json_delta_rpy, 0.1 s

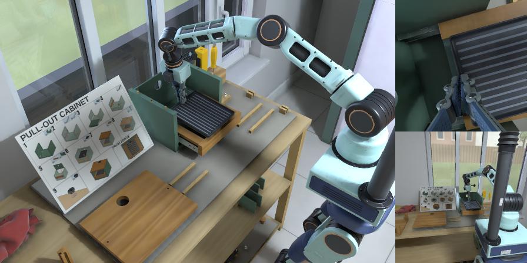R 690 59 152, 1 -17 -98, -100 -2 0, 2. Base. Camera -153 956 1119, 47 -56 -68, -76 -64 0

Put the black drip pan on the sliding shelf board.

{"arm": {"position": {"x": 5.5, "y": -0.5, "z": -1.9}, "grip": 0.00}}
